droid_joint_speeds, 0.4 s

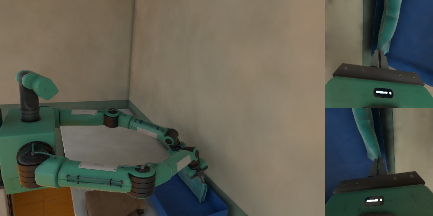R joints 92 32 -98 64 -104 60 -53, 854 -269 136, 50 0 -87, 87 0 50, 4. L joints 92 -8 -102 37 78 -63 -40, 850 -73 135, 50 -1 -87, -87 1 -50, 4. Torso joints 585. Base. Camera 137 -1111 889, 43 84 -32, 90 -42 11

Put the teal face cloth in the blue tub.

[-0.06, 0.10, -0.05, 0.21, -0.10, -0.07, 0.16, 1.00, -0.02, 0.12, -0.10, 0.34, -0.09, 0.05, 0.27, 1.00, 0.016, 0.000, 0.000, 0.000]
